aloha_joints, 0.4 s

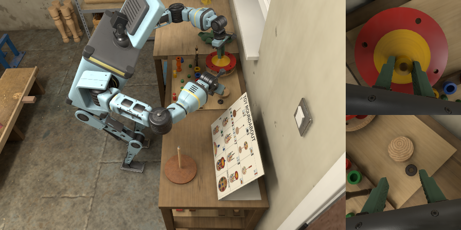R joints 120 28 -84 85 92 -62 -7, 626 -36 126, 23 49 -84, 90 -44 -1, 54. L joints 124 42 -83 79 88 -87 8, 638 272 126, 14 -9 -99, -49 -87 1, 29. Torso joints 316. Base. Camera 598 -1049 1190, -14 61 -78, 99 14 -6
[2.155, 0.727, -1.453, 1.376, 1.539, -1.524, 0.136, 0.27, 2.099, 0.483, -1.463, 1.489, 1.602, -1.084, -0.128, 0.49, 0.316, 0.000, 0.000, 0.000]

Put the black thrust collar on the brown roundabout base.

[2.158, 0.729, -1.452, 1.379, 1.541, -1.526, 0.137, 0.00, 1.938, 0.388, -1.400, 1.240, 1.728, -0.988, -0.586, 0.49, 0.315, 0.000, 0.000, 0.000]
